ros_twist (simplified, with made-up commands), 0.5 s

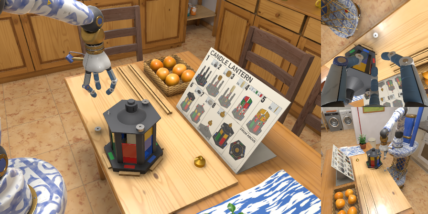R 494 114 213, -1 -2 -100, 100 2 -1, 39, tips 0 -28 146, 23 13 146, -24 14 147. Base. Camera -13 -537 763, 63 48 -61, 62 -78 3

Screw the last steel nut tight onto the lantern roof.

twist: {linear: {x: -0.023, y: 0.045, z: -0.212}, angular: {x: 0.02, y: -0.01, z: 1.27}}
gripper: {position: 0.039}
thumb: {thumb_x: 0.000, thumb_y: 0.000, thumb_z: 0.000}
index: {index_x: 0.000, index_y: 0.000, index_z: 0.000}
middle: {middle_x: 0.000, middle_y: 0.000, middle_z: 0.000}
cmd_vel: {linear: {x: 0.000, y: 0.000}, angular: {z: 0.000}}
